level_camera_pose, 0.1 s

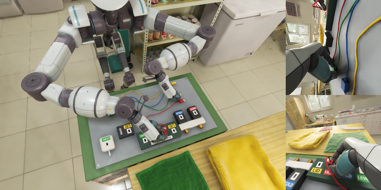R 145 781 258, 65 75 15, 30 -7 -95, 1, tips 25 44 153, 27 76 155, 9 55 79. L 262 814 519, 70 69 21, -29 1 96, 4, tips 22 -42 153, 24 -77 155, 9 -55 82. Base. Camera 840, 4 85 53, 100 -5 0
R536695314565575515530493405001t500500500i500500500m500500500 L565704380570569521471501596004t500500500i500500500m500500500 B500500500

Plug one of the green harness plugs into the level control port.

R537700314562577515531494405000t499525490i501474490 L566704379570569521471500596000t501494499i501505499m500499499
